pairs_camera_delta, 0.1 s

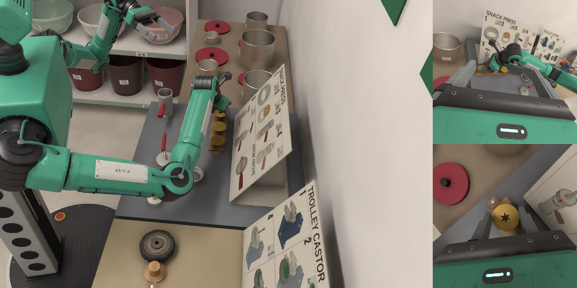R 18 -131 1451, 26 31 91, 82 44 -38, 52. L -189 -388 1303, 79 61 -10, -43 42 -80, 110. Camera 979, 4 -70 -71

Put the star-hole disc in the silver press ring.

R: position x=-5 y=-1 z=-27 rotation rx=-0.1 ry=+0.3 rz=+0.4 grip=-2 | L: position x=+2 y=+11 z=+8 rotation rx=-1.8 ry=-7.9 rz=-0.7 grip=-5
